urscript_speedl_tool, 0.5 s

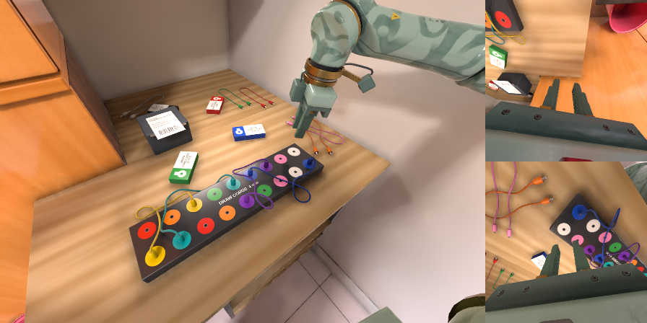R 138 272 367, -10 99 4, -3 4 -100, 25. L -358 214 103, -17 87 47, -94 0 -34, 26. Base. Head -20 47. Camera 382, 0 73 68, 100 0 0

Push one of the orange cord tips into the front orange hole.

speedl(in_tool([0.053, -0.030, -0.001, -0.06, 0.52, 0.97]), a=5) # right
rq_move(196) # right
speedl(in_tool([0.000, 0.000, 0.000, 0.00, 0.00, 0.00]), a=5) # left
rq_move(195) # left
set_base([0.000, 0.000, 0.000])
set_head([0.00, 0.00])
